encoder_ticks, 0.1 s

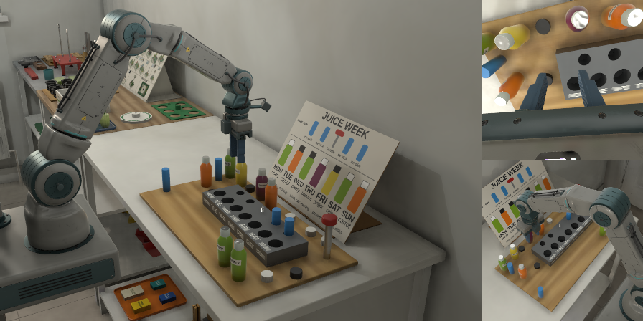R joints -6 29 0 95 0 56 12, 588 52 991, 1 0 -100, -11 -99 0, 42. Torso joints 508. Base. Camera -107 -1207 1576, 45 80 -38, 87 -49 1
1981,2373,2046,3124,2046,2691,2188,42,508,0,0,2048

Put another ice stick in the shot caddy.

1918,2393,2049,3094,2043,2701,2271,42,508,0,0,2048
